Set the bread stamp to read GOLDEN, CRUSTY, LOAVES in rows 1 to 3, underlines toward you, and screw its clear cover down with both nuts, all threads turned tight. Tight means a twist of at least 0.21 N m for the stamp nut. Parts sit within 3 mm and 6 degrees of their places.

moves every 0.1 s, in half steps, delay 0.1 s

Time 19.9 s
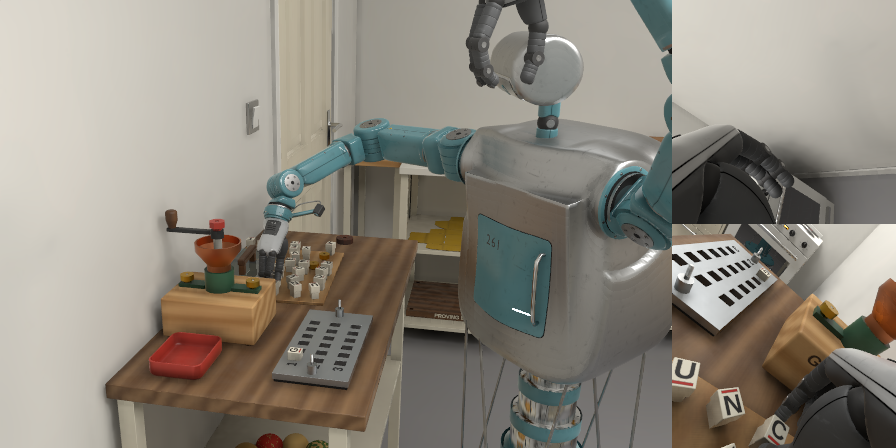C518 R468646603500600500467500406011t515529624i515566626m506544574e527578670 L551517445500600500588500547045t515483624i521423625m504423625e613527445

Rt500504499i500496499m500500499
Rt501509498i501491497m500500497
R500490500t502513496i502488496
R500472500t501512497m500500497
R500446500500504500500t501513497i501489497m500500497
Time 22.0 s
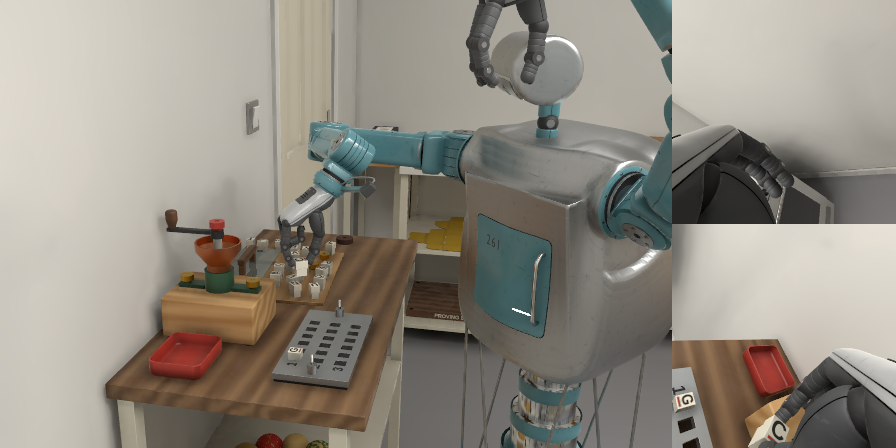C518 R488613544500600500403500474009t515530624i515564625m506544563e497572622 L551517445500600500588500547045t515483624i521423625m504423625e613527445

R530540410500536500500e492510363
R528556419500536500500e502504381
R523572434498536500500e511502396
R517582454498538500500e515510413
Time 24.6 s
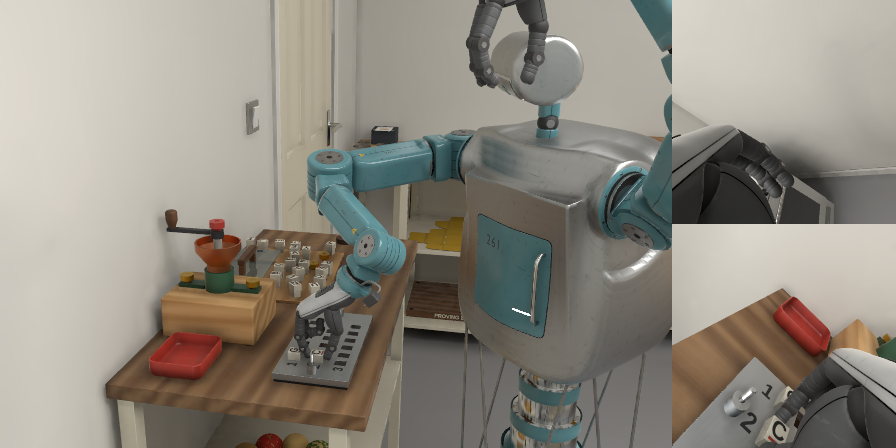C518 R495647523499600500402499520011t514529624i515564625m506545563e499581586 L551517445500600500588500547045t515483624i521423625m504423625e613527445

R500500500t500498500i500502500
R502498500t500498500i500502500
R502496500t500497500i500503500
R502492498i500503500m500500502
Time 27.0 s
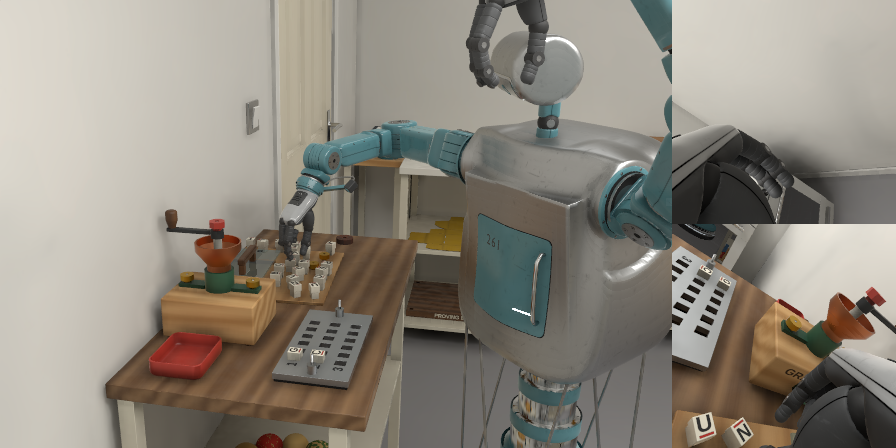C518 R480630612500600499442499418015t515526624i515568625m506543574e546580680 L551517445500600500588500547045t515483624i521423625m504423625e613527445

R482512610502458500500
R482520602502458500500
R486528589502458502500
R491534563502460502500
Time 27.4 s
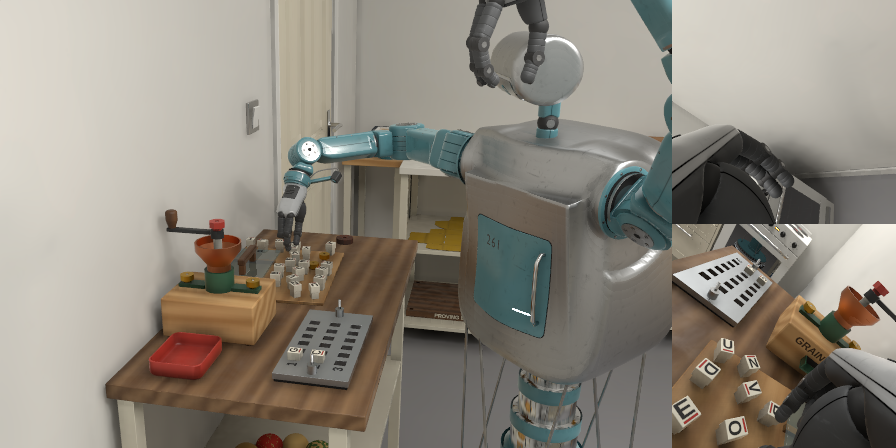C518 R476634634500600499469499405015t515526624i515568625m506543574e547580681 L551517445500600500588500547045t515483624i521423625m504423625e613527445

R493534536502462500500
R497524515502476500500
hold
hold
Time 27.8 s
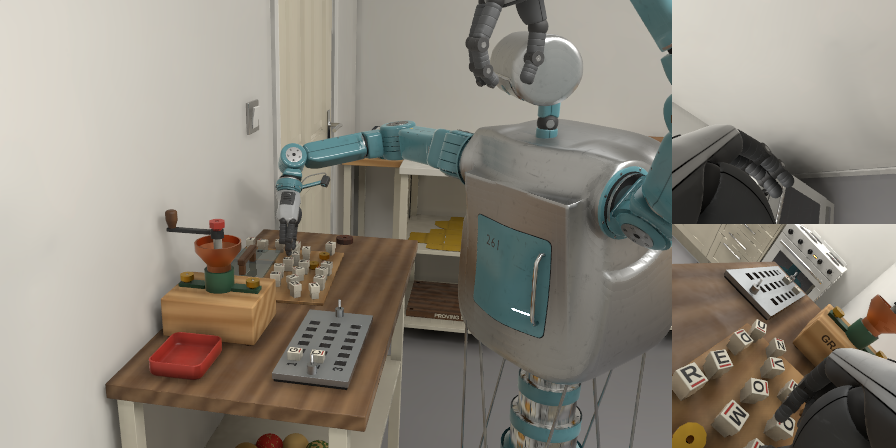C518 R476639638500600500486500401015t515526624i515568625m506543574e543580679 L551517445500600500588500547045t515483624i521423625m504423625e613527445

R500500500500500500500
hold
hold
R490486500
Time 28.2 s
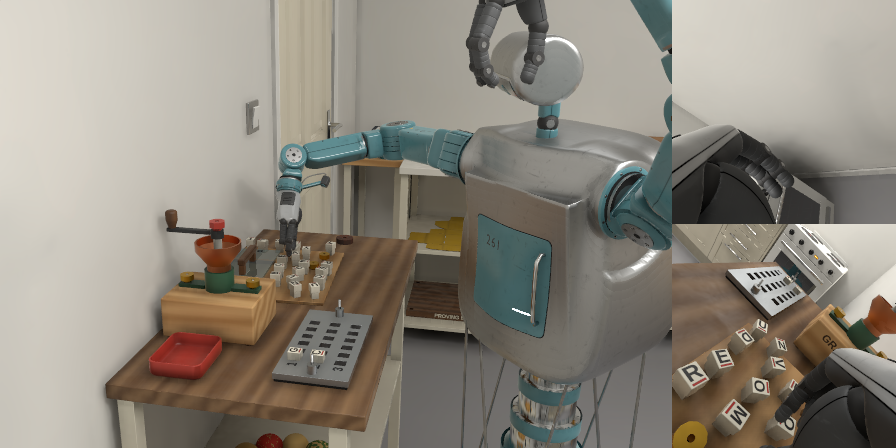C518 R476639638500600500486500401015t515526624i515568625m506543574e543580679 L551517445500600500588500547045t515483624i521423625m504423625e613527445

R480470502
R474464503
R474468503
R484478501
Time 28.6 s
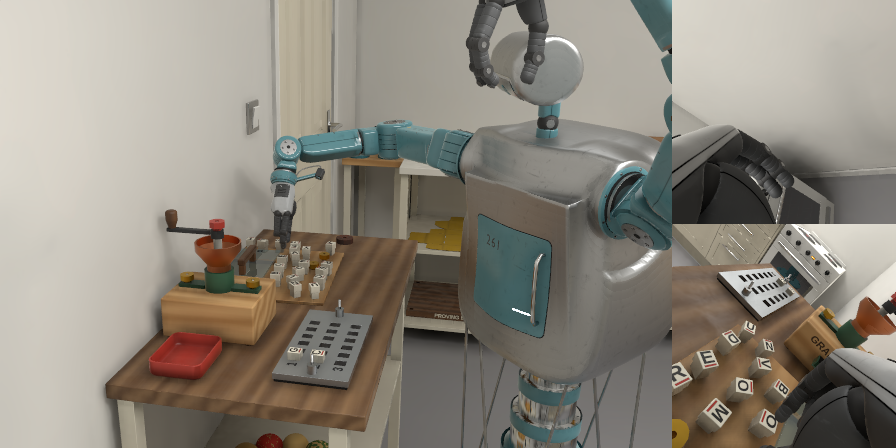C518 R470632639500600500486500401015t515526624i515568625m506543574e539578678 L551517445500600500588500547045t515483624i521423625m504423625e613527445

hold
hold
hold
R498508511
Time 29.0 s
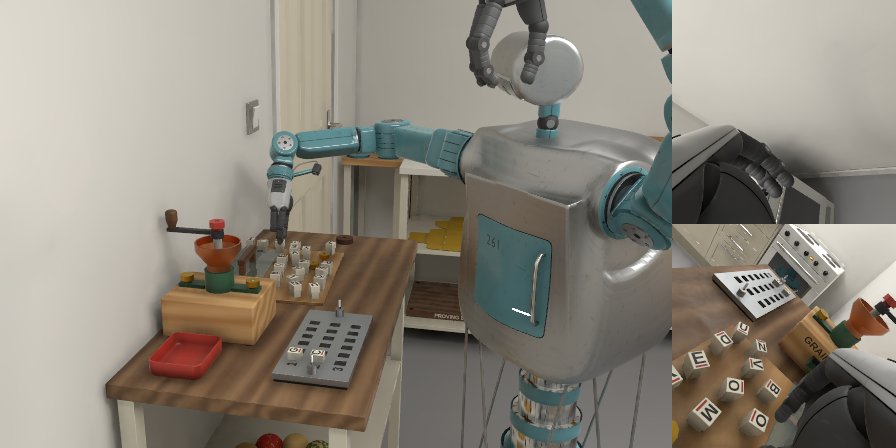C518 R470631639500600500486500401015t515526624i515568625m506543574e539578677 L551517445500600500588500547045t515483624i521423625m504423625e613527445

R498516521
R499532527
R499544525
R499544516
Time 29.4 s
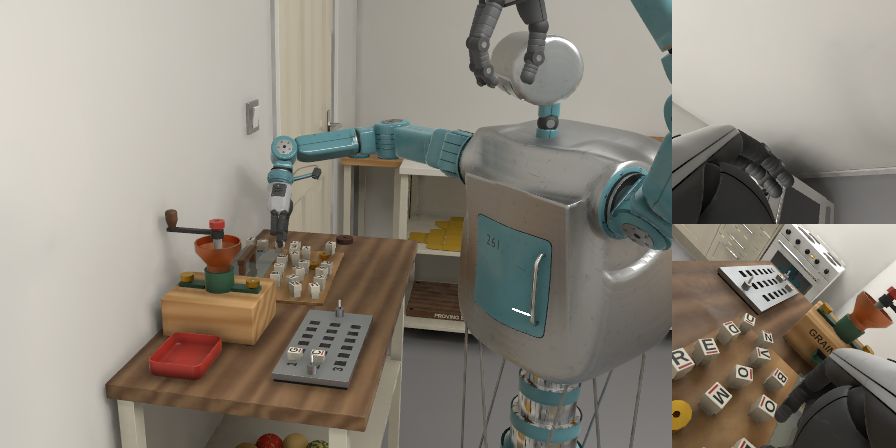C518 R470637644500600500486500401015t515526624i515568625m506543574e538578677 L551517445500600500588500547045t515483624i521423625m504423625e613527445

R499536506
R500532502
R500528500t500502500i500497500
R500520500t500504500i500495500
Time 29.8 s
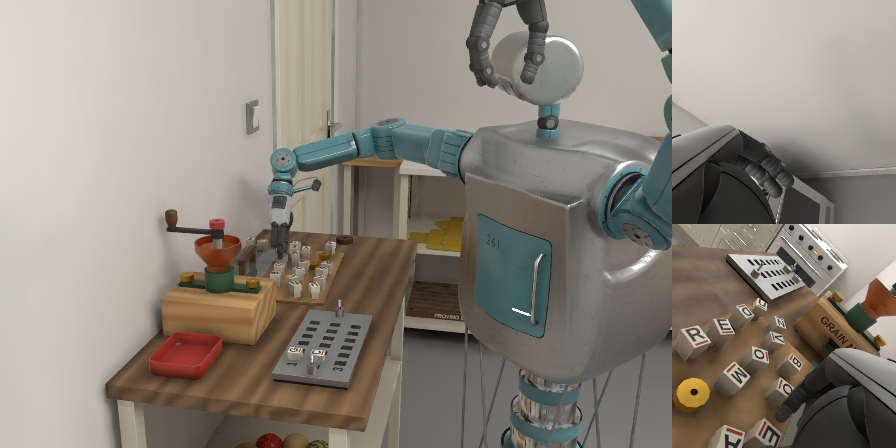C518 R470644645500600500486500401014t515527624i515567625m506543574e537578677 L551517445500600500588500547045t515483624i521423625m504423625e613527445

R500512500i500495500
R500506500t500504500i500495500
Rt500503500i500495500
Rt500501500i500498499
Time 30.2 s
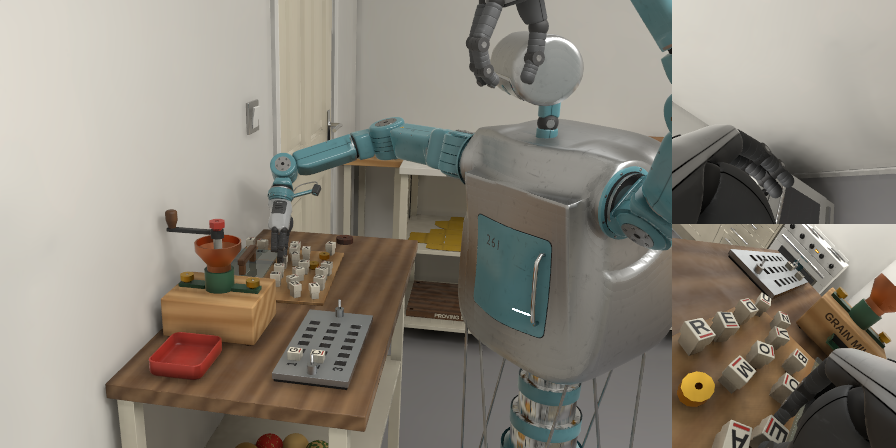C518 R470646645500600500486500401008t515530624i515562626m506543574e537578676 L551517445500600500588500547045t515483624i521423625m504423625e613527445

Rt500505499i501493498m500500499
Rt501510497i502489496m500500497
R500490500t501512496i502488496
R500470500t501513496i502488496m500500497
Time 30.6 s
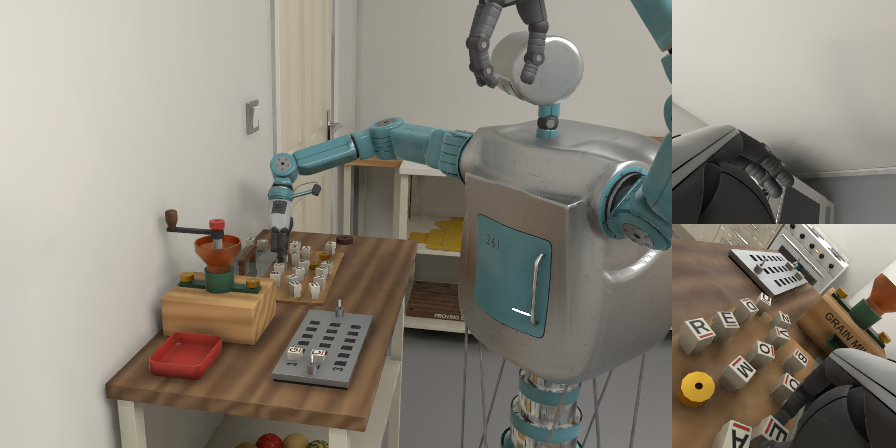C518 R470645645500600500486500401007t515531624i516561625m506543572e537578676 L551517445500600500588500547045t515483624i521423625m504423625e613527445

R500448492m500500497
R506432478m500500497e517506505
R511434453m500500497
R518452421500502500500
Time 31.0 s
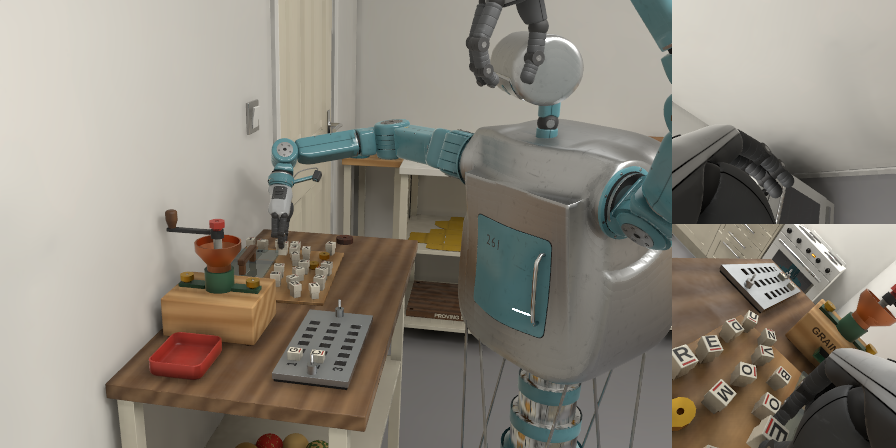C518 R471631638500600500486500401007t515531624i516561625m506544568e540579678 L551517446500600500588500547045t515483624i521423625m504423625e613527445

R522472399m500500497
R525484393500502500500
R525490393m500500497
R525494393498502500500
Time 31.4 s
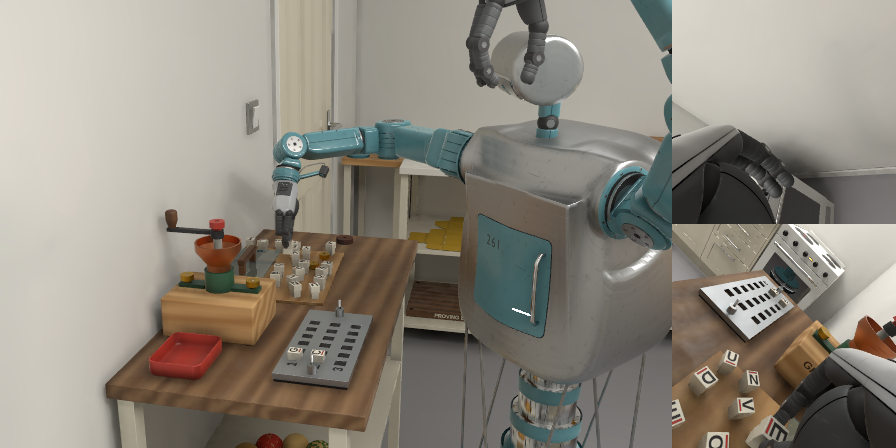C518 R477628615500600501485501401007t515531624i516561625m507544565e538577677 L551517445500600500588500547045t515483624i521423625m504423625e613527445

R525498393498504500500
R525500393m500501498
R525500393
R525502393498502498500
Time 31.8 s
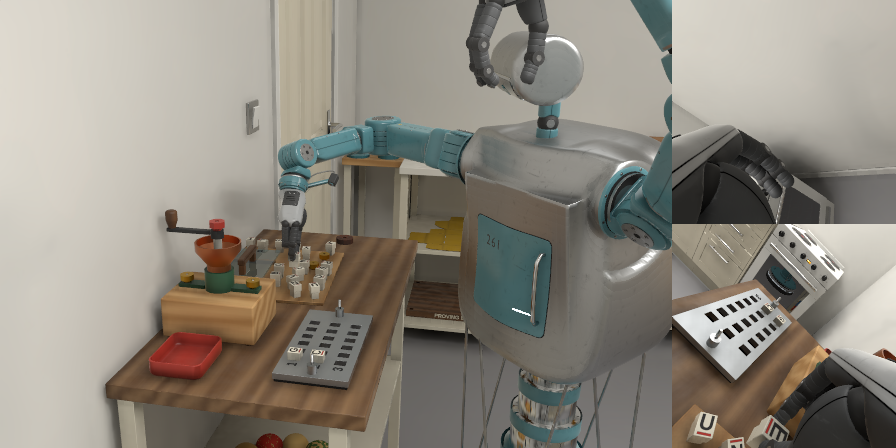C518 R482628592500600501483500401007t515531624i516561625m507545563e530575672 L551517445500600500588500547045t515483624i521423625m504423625e613527445

R525504393498504498500e442482459
R525506393e438476449
R525510395500502500500
R525518395500504500500
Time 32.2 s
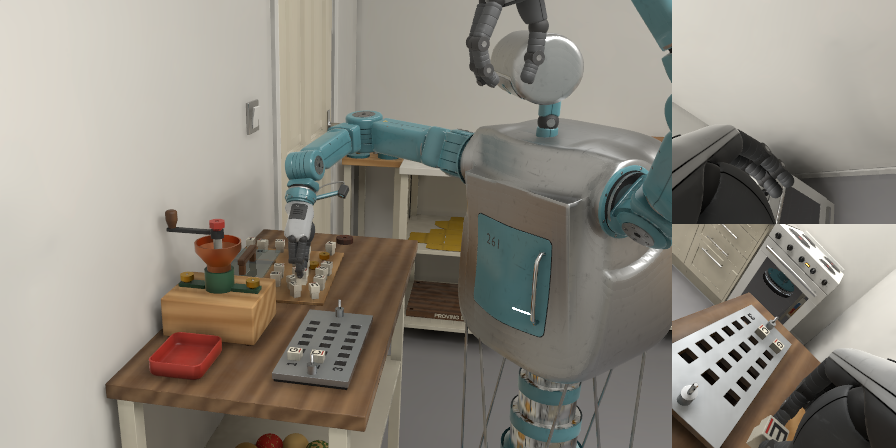C518 R486630573500600501481501402007t515531624i516561625m507545562e517571661 L551517445500600500588500547045t515483624i521423625m504423625e613527445

R523528403
R518542421498502500500
R512550449498502500500e467506452
R505548476e482506471
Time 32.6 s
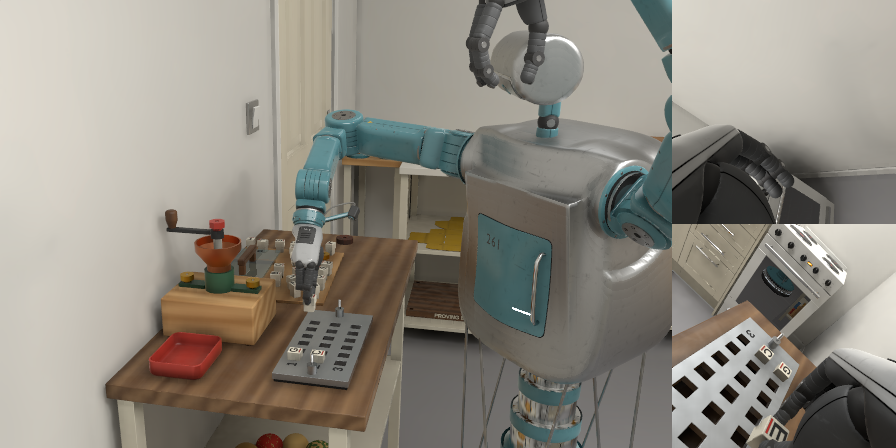C518 R490639555500600500479500402007t515531624i516561625m507545562e506570648 L551517445500600500588500547045t515483624i521423625m504423625e613527445

R501534496
hold
hold
R500500500
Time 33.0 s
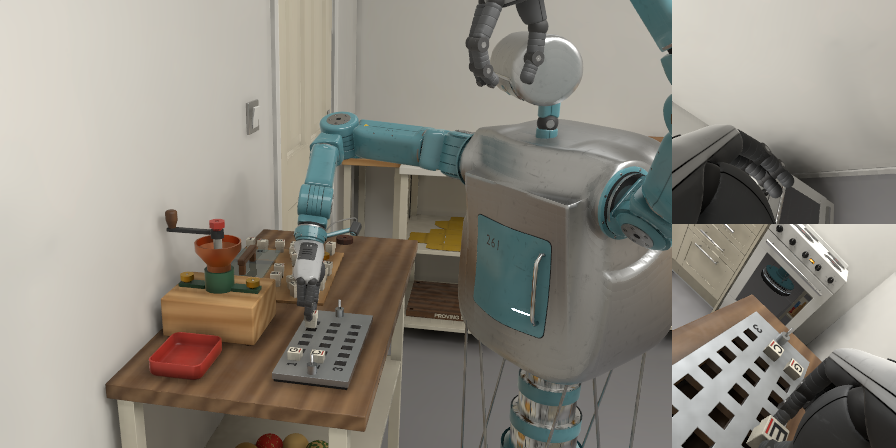C518 R490642555500600500479500402007t515531624i516561625m507545562e505571646 L551517445500600500588500547045t515483624i521423625m504423625e613527445

hold
hold
R500504500502504500500
R500508500502506502500
R500514500
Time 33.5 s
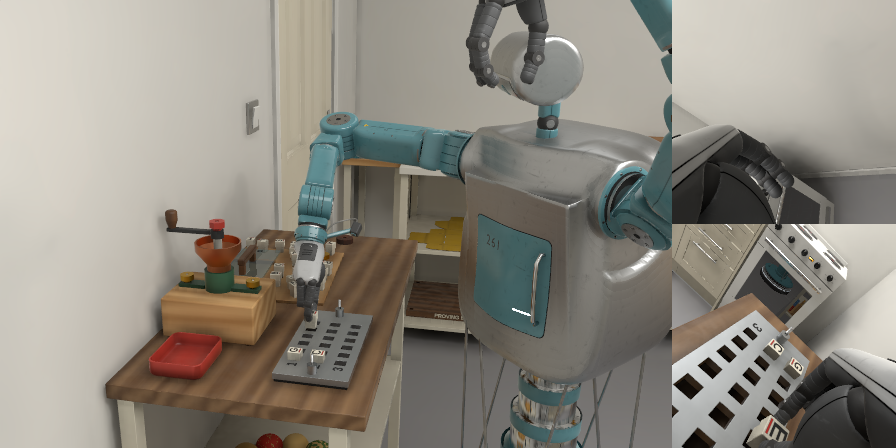C518 R490643555499600501477501403007t515531624i516561625m507545562e505571646 L551517445500600500588500547045t515483624i521423625m504423625e613527445

R500516500
hold
R500504500
Rt502513496
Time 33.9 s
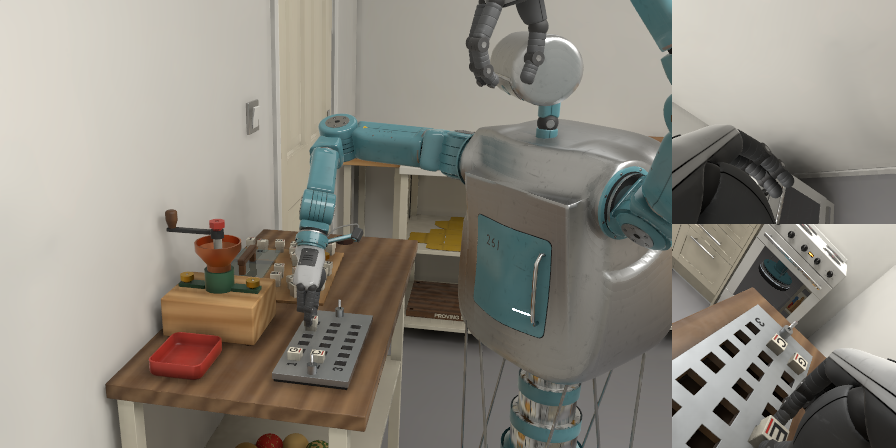C518 R490645555499600501476501403007t515531624i516561625m507545562e505572646 L551517445500600500588500547045t515483624i521423625m504423625e613527445

hold
hold
R500508500
R500514500
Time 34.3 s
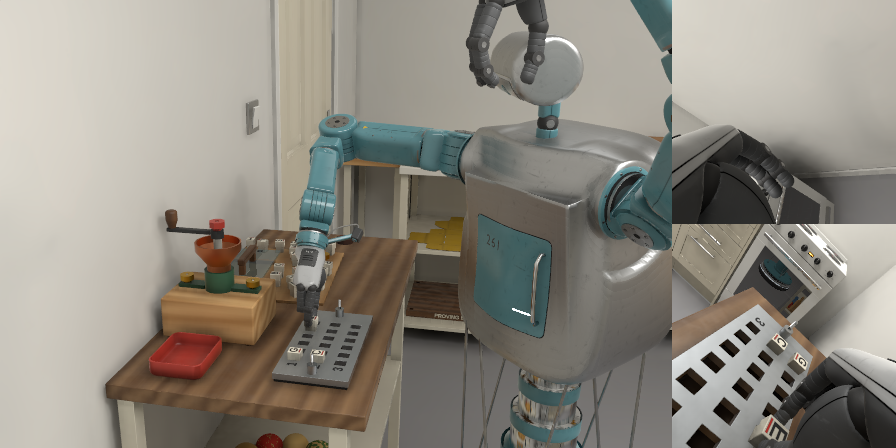C518 R490646555499600501476501403007t516531624i516561625m507545562e505573645 L551517445500600500588500547045t515483624i521423625m504423625e613527445

R500514500
R500508500t501510498i501491498
R500504500t500503499i500497499
Rt500499500i500501500
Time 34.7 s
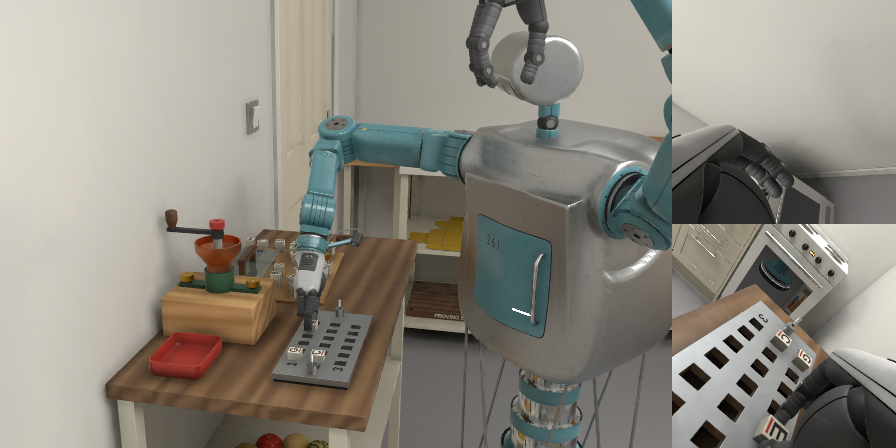C518 R490648555499600501477501403008t515530624i515561625m507545562e505573645 L551517445500600500588500547045t515483624i521423625m504423625e613527445

Rt500499500i500501500
Rt500499500i500502500
R500500500t500498500i500502500
R500498500t500498500i500502500
R500492500i500502500m500500501
R500484500t500499500i500503500m500500502
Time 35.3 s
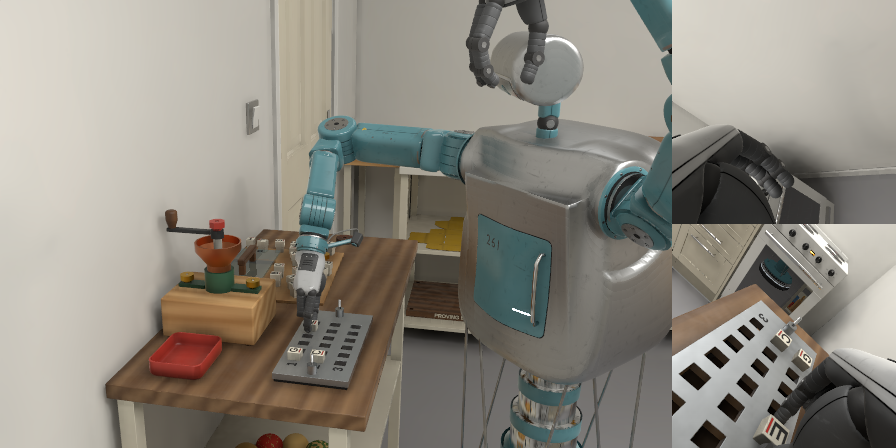C518 R490647555499600501476501403013t515527624i515565625m507545563e505573645 L551517445500600500588500547045t515483624i521423625m504423625e613527445

R500474500500504500500t500497500i500504500m500498507
R498466502500508500500m500498508
R494464511502518500500i500502500m500499507
R492470522502530498500m500500502
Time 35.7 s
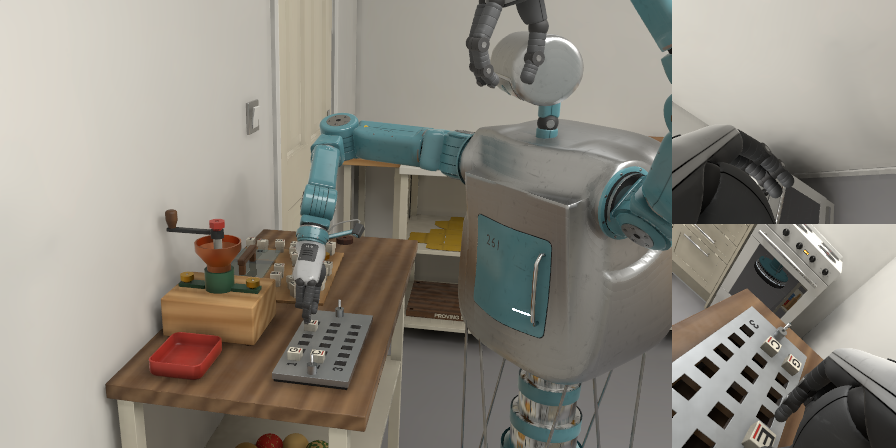C518 R490640557500600502467501406016t515525624i515569625m507542571e506571647 L551517445500600500588500547045t515483624i521423625m504423625e613527445

R489476535502536498500m500500502
R487482546504536499500m500500502
R488488551504536499500
R491490553504536497500m500501501
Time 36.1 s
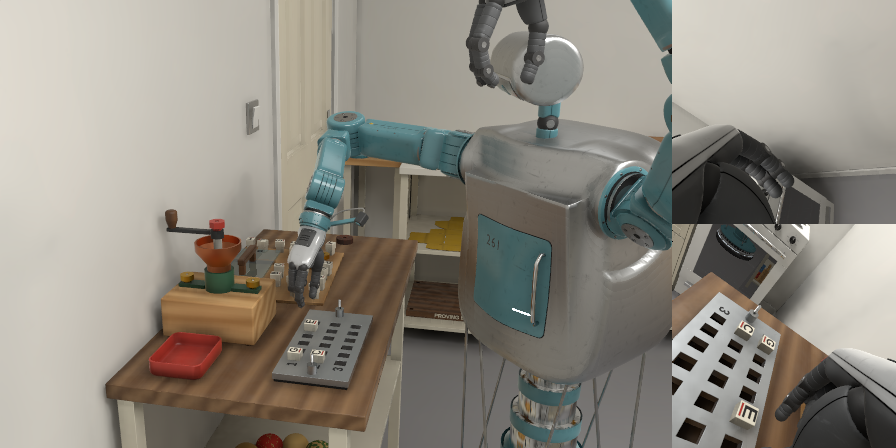C518 R487637566502600503443504418016t515525624i515569625m507542573e511571654 L551517445500600500588500547045t515483624i521423625m504423625e613527445

R493492555502536498500m500501501
R495492556502536498500
R498494558504536497500
R498496558504536497500
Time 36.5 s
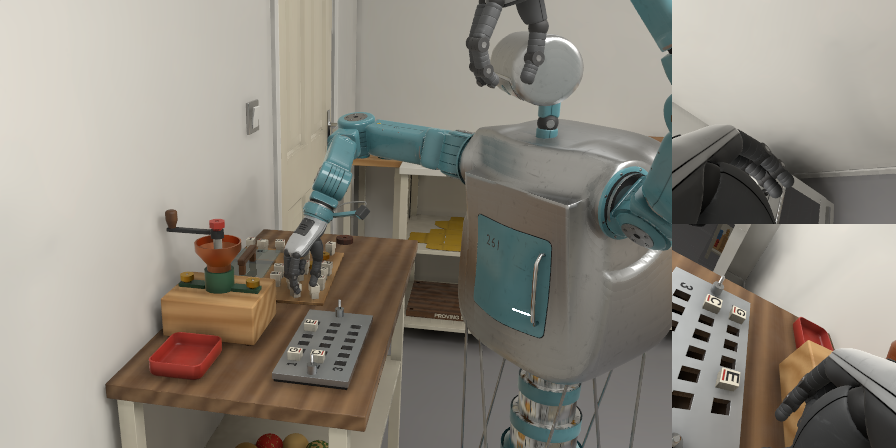C518 R487635578505600504424506435017t515525624i515569625m507543574e517573662 L551517445500600500588500547045t515483624i521423625m504423625e613527445

R499496555502536498500
R503498554502536498500
R506498556504536497500
R507498556504534497500
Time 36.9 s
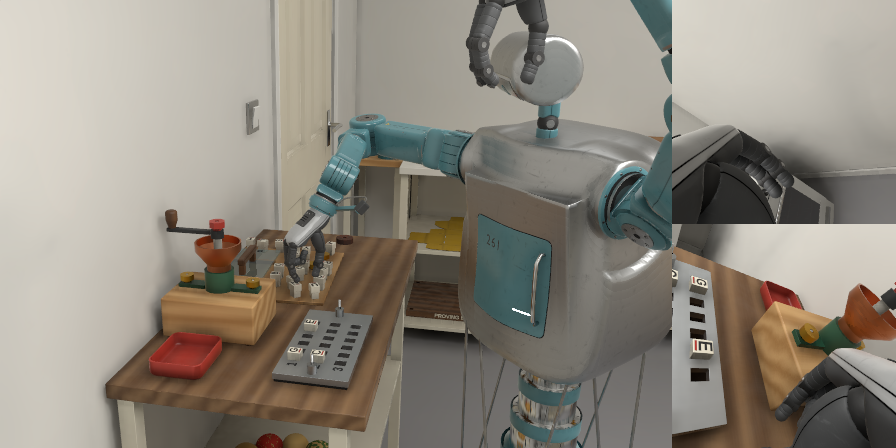C518 R487634589507600503411508455017t515525624i515569625m507543574e525575669 L551517445500600500588500547045t515483624i521423625m504423625e613527445

R507500556502534498500
R509500555502536498500
R513502554502536498500
R513504552501536496500
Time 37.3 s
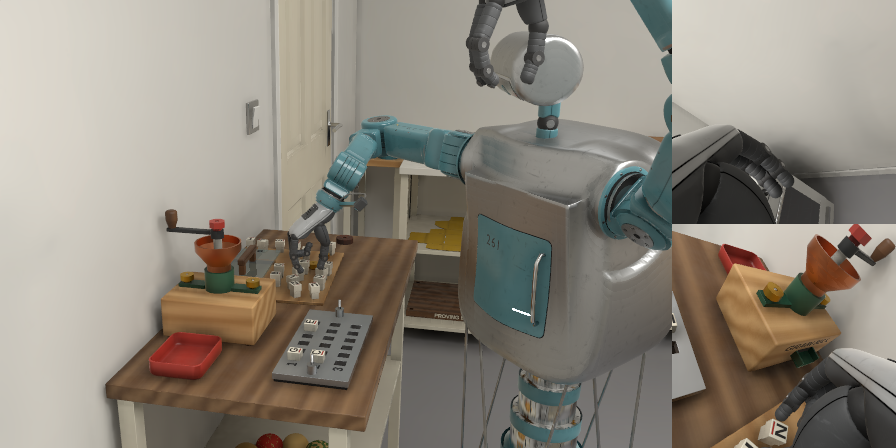C518 R489634600509600502403509480017t515525624i515569625m507543574e533576674 L551517445500600500588500547045t515483624i521423625m504423625e613527445

R514506548501536496500
R515508542501536496500
R513512532500536498500
R509516525500536498500
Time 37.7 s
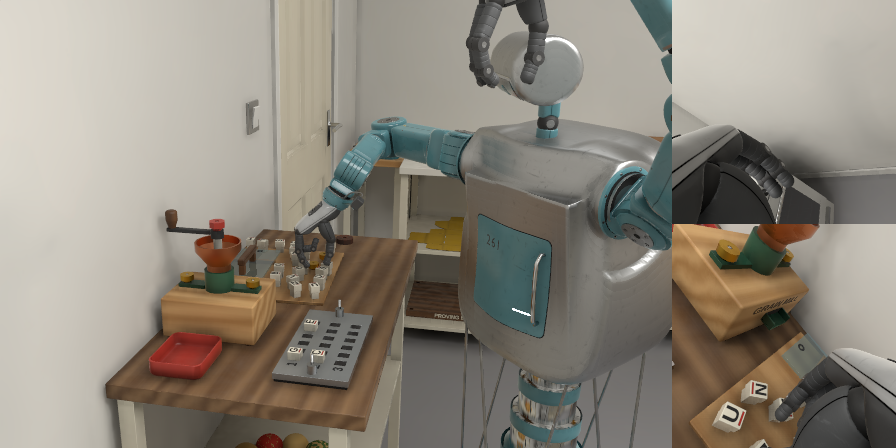C518 R493637610512599498401512509017t515525624i515569625m507543574e538577677 L551517445500600500588500547045t515483624i521423625m504423625e613527445

R507516515501536496500
R504514507501534496500
R501508504500520498500
R500504502500508500500
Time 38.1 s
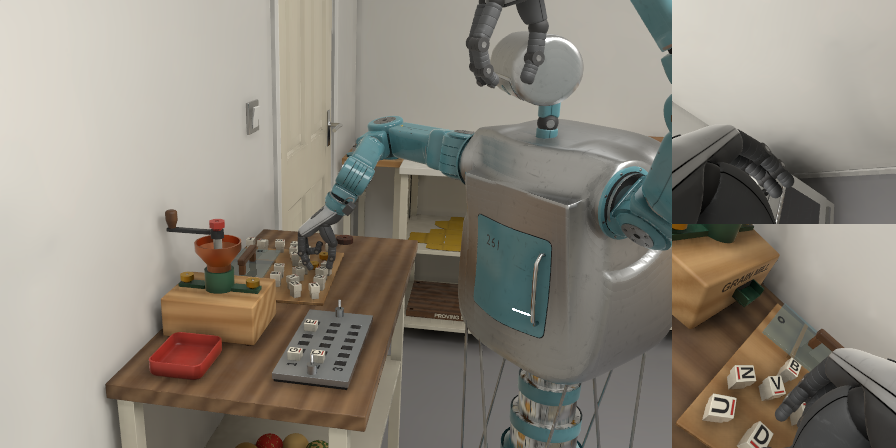C518 R493639611513599496405514527017t515525624i515569625m507543574e535577675 L551517445500600500588500547045t515483624i521423625m504423625e613527445

hold
hold
R500500498
R500506498
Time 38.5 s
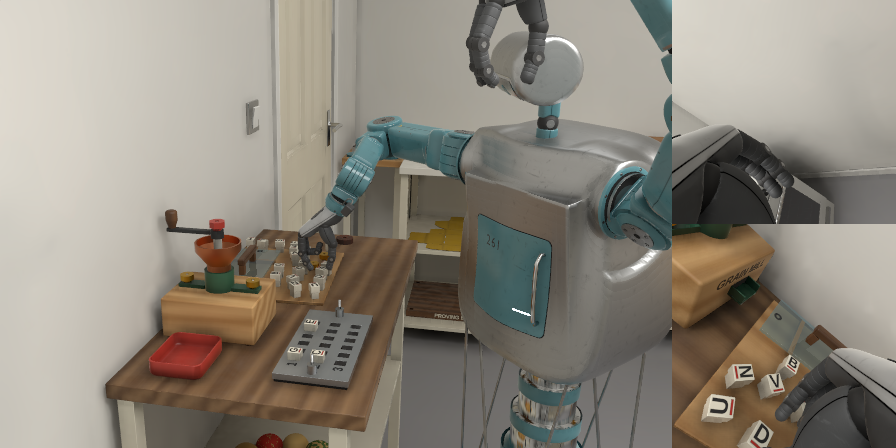C518 R493639611513599496405514528017t515525624i515569625m507543574e535577675 L551517445500600500588500547045t515483624i521423625m504423625e613527445

R500518498
R500526498500498500500
R500528498
R500524500t500504500i500495500
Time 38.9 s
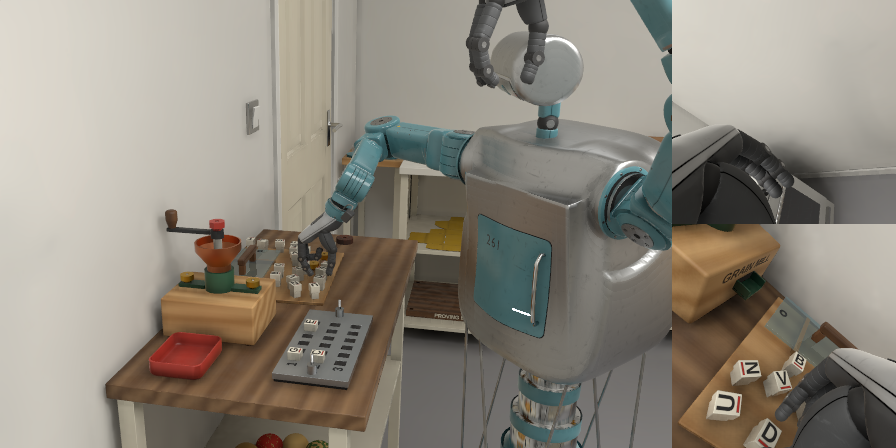C518 R493644611513599496405514528017t515525624i515569625m507543574e533577675 L551517445500600500588500547045t515483624i521423625m504423625e613527445

R500516500
R500508500t500504500i500495500
Rt500503500i500495500
Ri500496499
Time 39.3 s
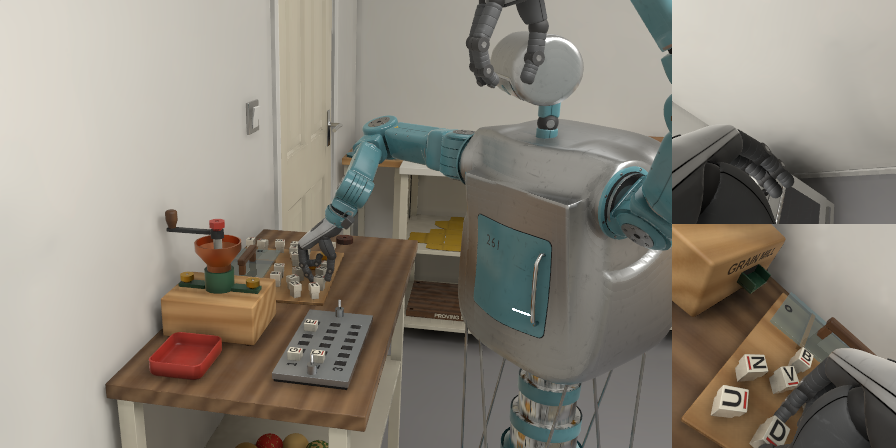C518 R493646611513599496405514528011t515528624i515564626m507543574e533577674 L551517445500600500588500547045t515483624i521423625m504423625e613527445

Rt501507498i501492497m500500498
Rt501512497i502488496m500500497
R500498500t501513496m500500497
R500482500i502488497m500500497
R500464498m500500497
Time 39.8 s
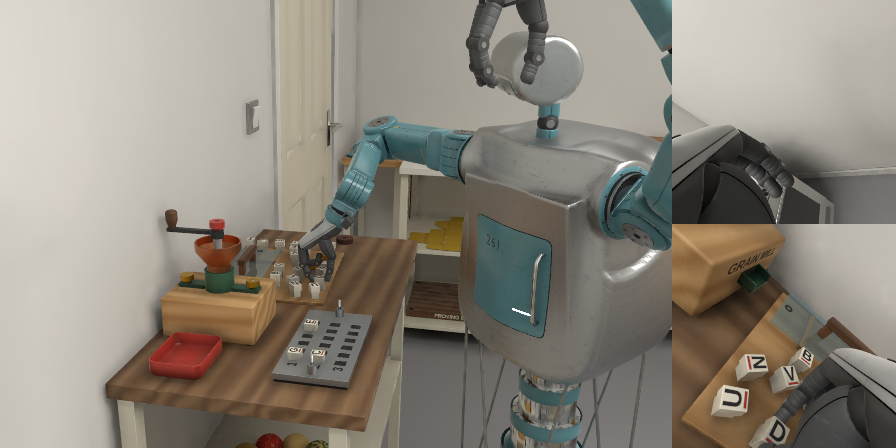C518 R493645611513599496405514528010t515529624i516563625m507543571e533577674 L551517445500600500588500547045t515483624i521423625m504423625e613527445

R496444491m500500497
R490434473500498502500
R482448442500496502500t501511497m500500497
R477470417502494502500
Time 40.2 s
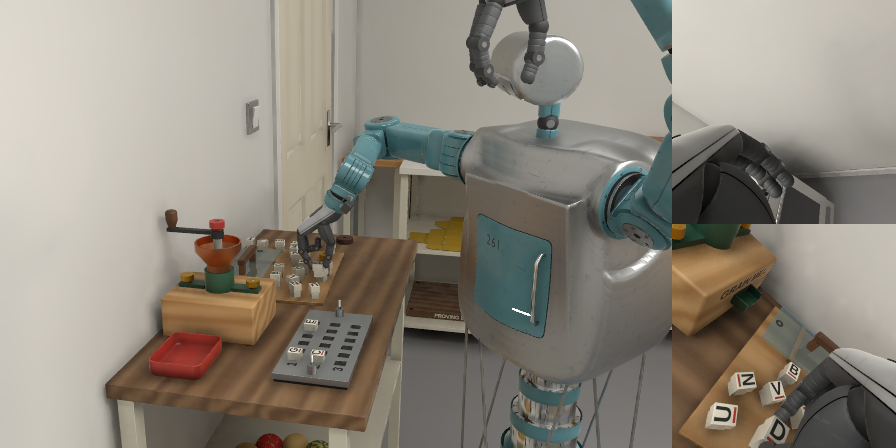C518 R492634607512599496405513527009t515529624i516563626m507544568e528575671 L551517446500600500588500547045t515483624i521423625m504423625e613527445

R475486401503494504500m500500497
R481494398501494504500e411480406
R487500397499494504500m500501498e422480402
R491502398501496504500
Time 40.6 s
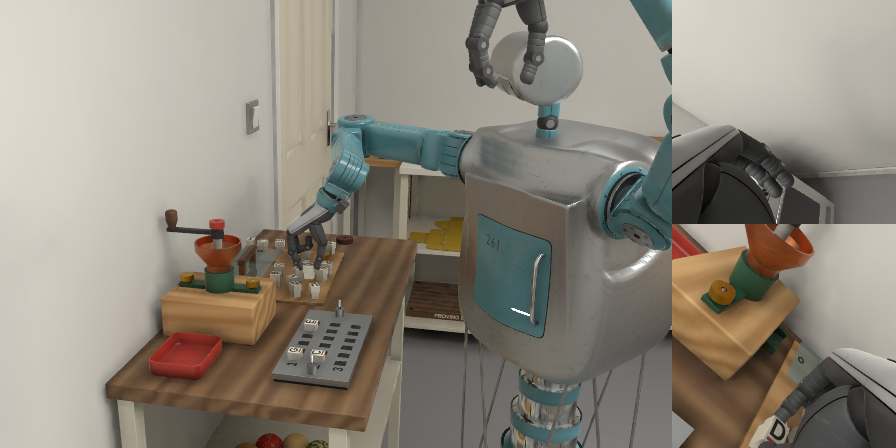C518 R487631584510599498403510522010t515529624i516563626m507544564e509571652 L551517446500600500588500547045t515483624i521423625m504423625e613527445

R495506397
R496506395498498502500
R503510397e463498391
R508516400
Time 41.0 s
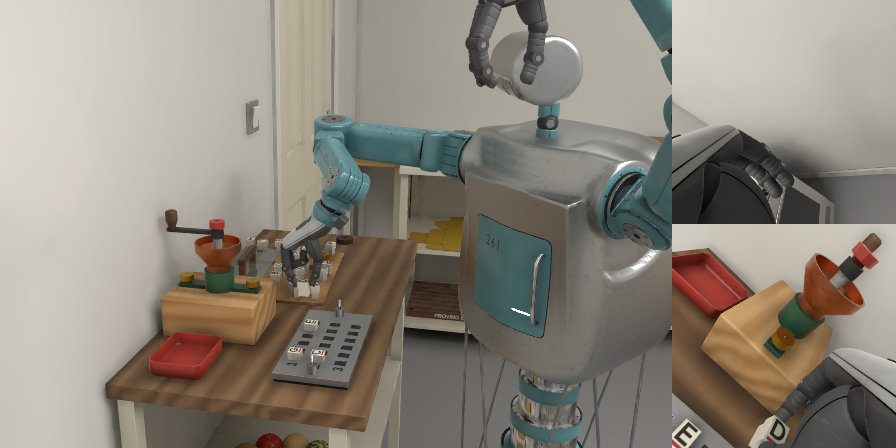C518 R486632562508600498403509521010t515529624i516563626m507545563e498570629 L551517445500600500588500547045t515483624i521423625m504423625e613527445

R511528414500500500500
R512538432
R509540463
R504536489
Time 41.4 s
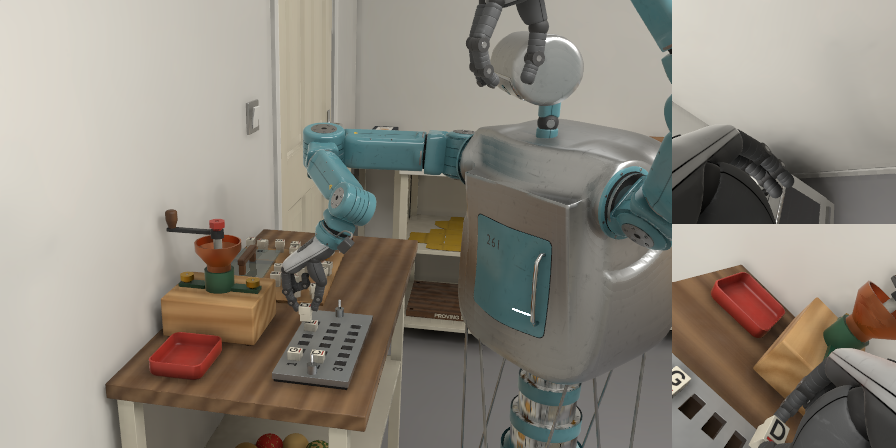C518 R489638548509600499403509521010t515529624i516563626m507545563e496574613 L551517445500600500588500547045t515483624i521423625m504423625e613527445

R500522500
hold
hold
hold
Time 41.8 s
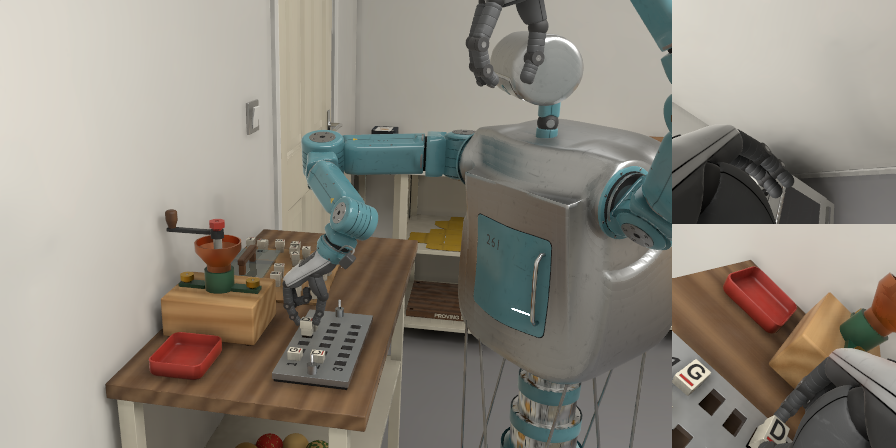C518 R489642547508600498403509521010t515529624i516563626m507545563e496576613 L551517445500600500588500547045t515483624i521423625m504423625e613527445

hold
R500502502
R500506502498500502500
R500512502
R500514502
R500510500
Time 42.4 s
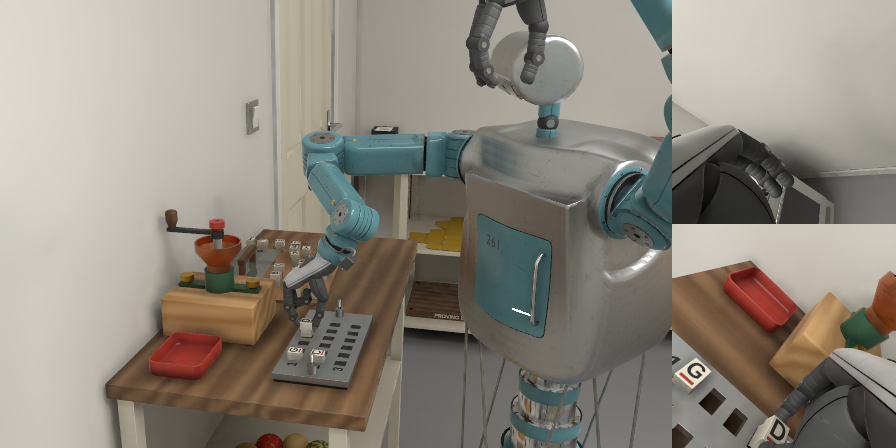C518 R489644548507600498403508521010t515529624i516563626m507545563e496577613 L551517445500600500588500547045t515483624i521423625m504423625e613527445

hold
hold
hold
R500508500
R500516500
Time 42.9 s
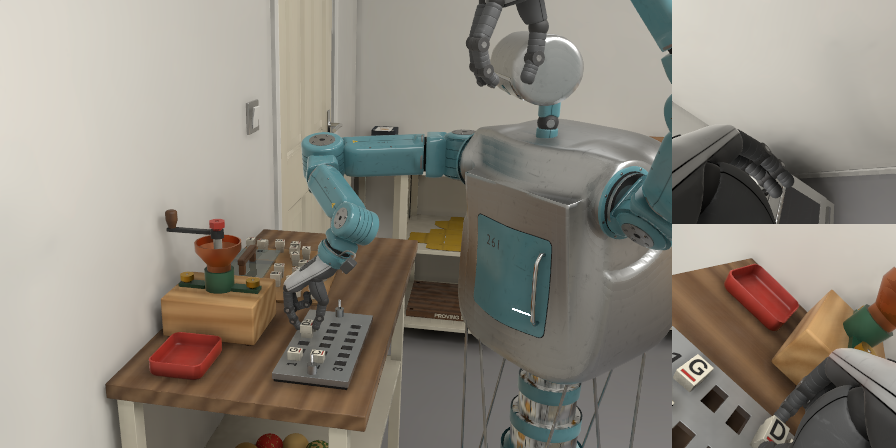C518 R489645548507600498403508521010t515529624i516563626m507545563e496578613 L551517445500600500588500547045t515483624i521423625m504423625e613527445

R500516500e500502492
R500508500500502500500t501508498i501490497
R500502500t500503499i500497499
Rt500499500i500501500
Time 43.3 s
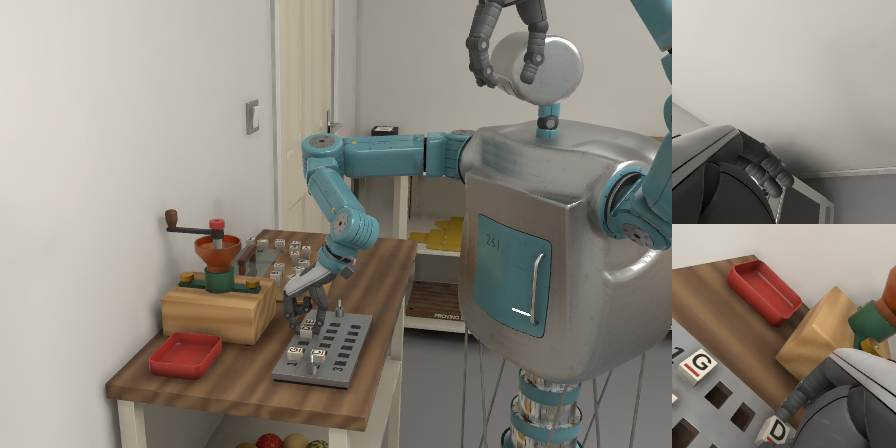C518 R489647548507600498403508522010t515529624i516563625m507545563e496578612 L551517445500600500588500547045t515483624i521423625m504423625e613527445

Rt500499500i500501500
Rt500498500i500502500
R500500500t500498500i500502500
R500498500t500497500i500503500
R500492500t500499500
R500484500i500503500m500499503
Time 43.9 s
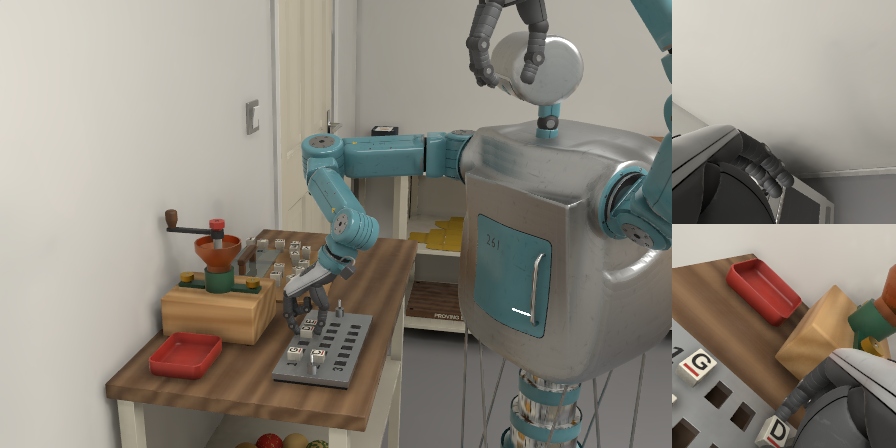C518 R489647548507600498403508522016t515525624i516567626m507545563e496578612 L551517445500600500588500547045t515483624i521423625m504423625e613527445

R500472500500502500500m500500506
R501462506500506502500t500499501i500501500m499500506
R505458534500516502500m499500506
R509462565500528502500m500499505
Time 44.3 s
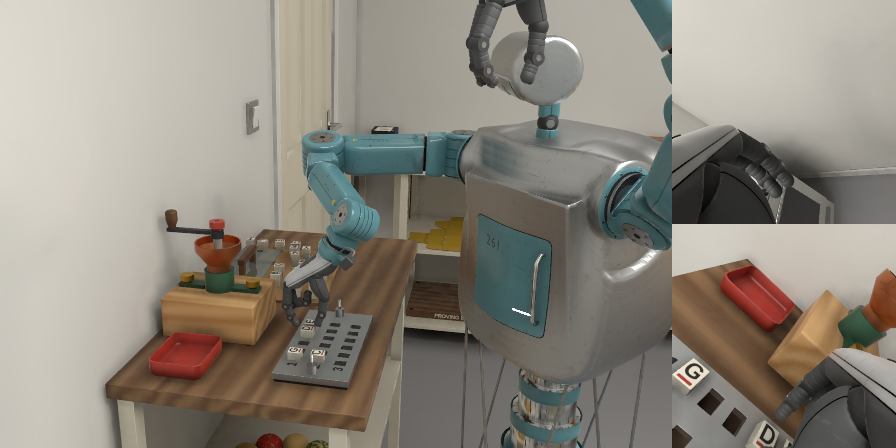C518 R489640550506600497404507527018t515524624i516570626m506544570e496575615 L551517445500600500588500547045t515483624i521423625m504423625e613527445

R507472591502534502500e508484560
R501482602503534504500m500500502e513488573
R493488606503534504500e519492582
R487492605502536502500
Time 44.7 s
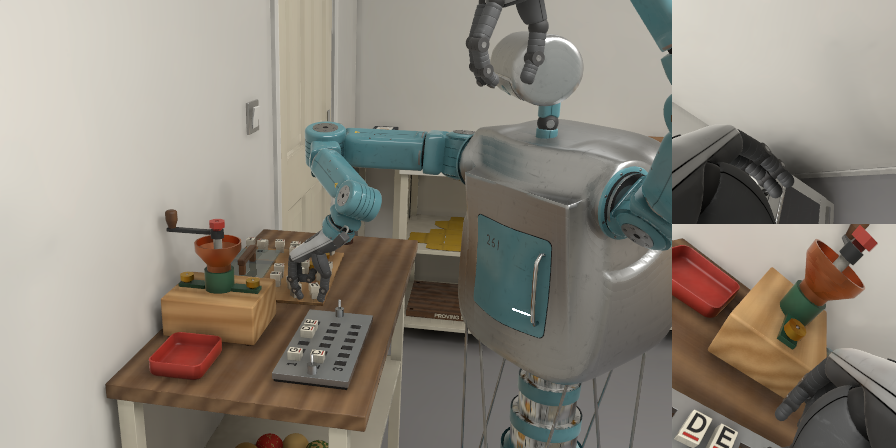C518 R489635571503600497413504550018t515524625i516570626m506543574e498572630 L551517445500600500588500547045t515483624i521423625m504423625e613527445

R479496604504536501500
R472500602504534501500
R468504592502534502500
R466510581503534504500
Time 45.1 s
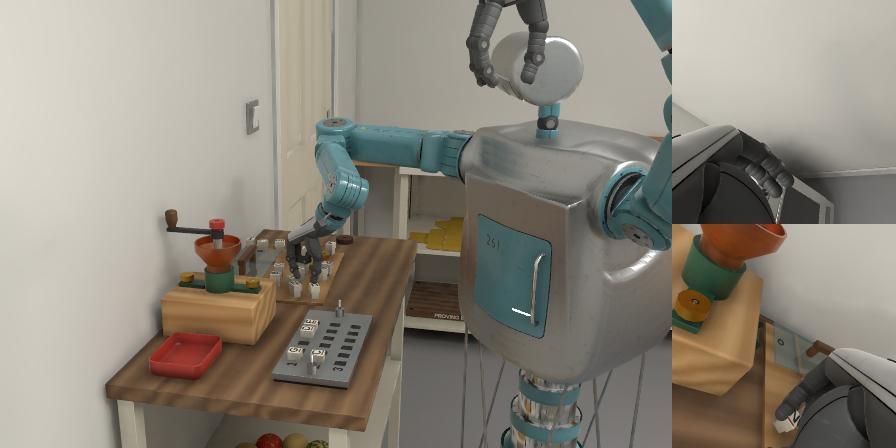C518 R485635590502600498427503568018t515524625i516570626m506543574e505574646 L551517445500600500588500547045t515483624i521423625m504423625e613527445

R473520555505534503500
R482524530504532501500e497504495
R490516512502520502500
hold
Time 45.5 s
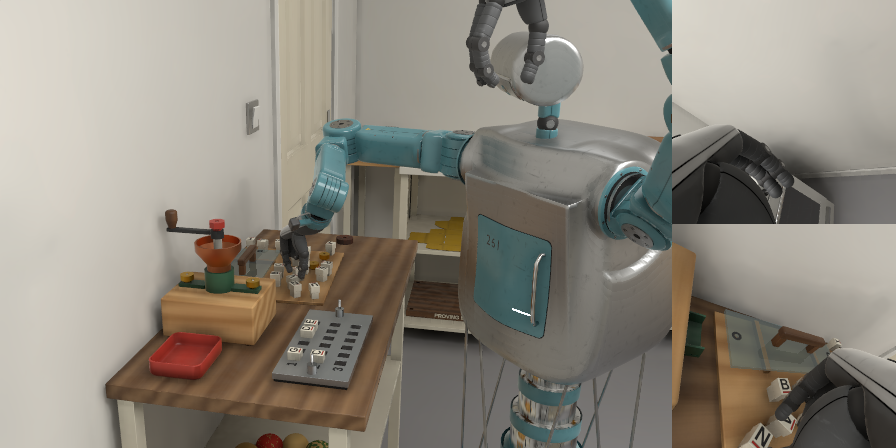C518 R480639600500600500445501583018t515524625i516570626m506543574e506575648 L551517445500600500588500547045t515483624i521423625m504423625e613527445

hold
R500500500500500500500
hold
R500508498
